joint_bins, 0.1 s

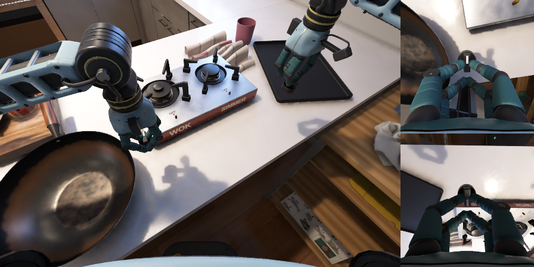R joints 107 46 -94 87 -79 95 98, 532 -233 209, 5 4 -100, -54 84 0, 5, tips 18 -10 130, 19 11 131, -19 4 131, -19 -5 130. L joints 87 48 -76 127 -85 100 10, 361 132 152, 0 0 -100, 35 -94 0, 5, tips 19 10 130, 19 -11 130, -19 -5 130, -19 4 130. Torso joints 749. Base. Head 0 55. Camera 126 0 523, 57 0 -82, 0 -100 0

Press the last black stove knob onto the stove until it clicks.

128 128 128 128 128 128 128 0 128 128 128 128 128 128 128 128 128 128 128 128 128 121 127 116 126 128 125 0 128 128 128 128 128 128 128 128 128 128 128 128 128 128 128 128 128 128
